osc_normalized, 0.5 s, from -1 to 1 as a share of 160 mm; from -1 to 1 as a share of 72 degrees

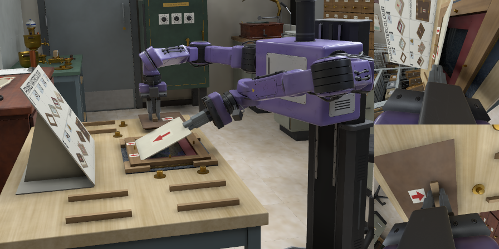R 433 -371 32, 0 0 -100, 95 -33 0, 17. L 504 13 87, 87 -28 -42, -39 14 -91, 2. Camera 1196 1277 463, -46 -85 -25, -87 49 -4

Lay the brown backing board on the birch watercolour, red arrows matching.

[0.000, 0.000, 0.000, 0.000, 0.000, 0.000, 1.00, 0.005, 0.004, -0.010, -0.004, 0.004, 0.000, 0.53]
